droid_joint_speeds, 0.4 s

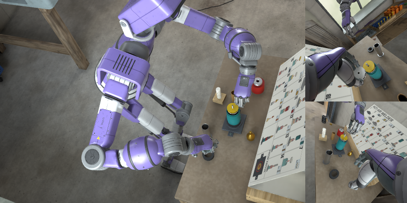R joints 4 68 18 127 82 -63 -19, 382 -293 183, 1 0 -100, 71 71 0, 58, tips 15 10 124, 24 84 126, 6 83 125, -10 40 66. L joints 72 17 -43 98 69 -87 -36, 469 -33 183, 3 -2 -100, 2 100 -2, 35, tips 15 -12 124, 24 -63 126, 6 -62 125, -10 -43 55. Torso joints 432. Base. Camera 709 -817 1527, -38 42 -82, 91 35 -23

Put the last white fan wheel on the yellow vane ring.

[0.00, 0.00, 0.00, 0.00, 0.00, 0.00, 0.00, 0.39, 0.000, 0.000, 0.000, 0.000, 0.000, 0.000, 0.000, 0.000, 0.000, 0.000, 0.000, 0.000, -0.02, -0.07, -0.06, 0.27, -0.11, -0.04, 0.33, 0.79, 0.000, 0.000, 0.000, 0.000, 0.000, 0.000, 0.000, 0.000, 0.000, 0.000, 0.000, 0.000, 0.000, 0.000, 0.000, 0.000]
